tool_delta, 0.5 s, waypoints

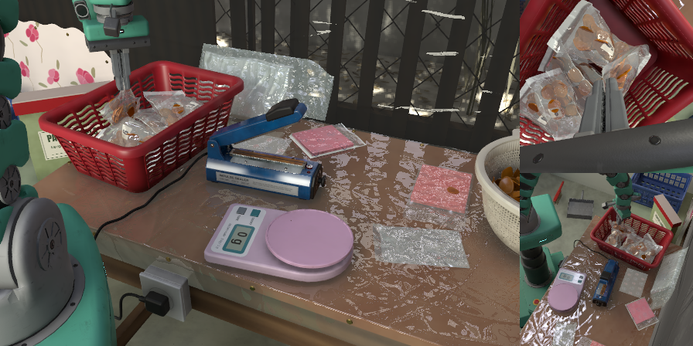R -270 390 927, -4 100 -2, -91 -4 -41, 2. Camera 584, -1 54 84, 100 1 0

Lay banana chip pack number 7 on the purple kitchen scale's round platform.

R479501459504500500502
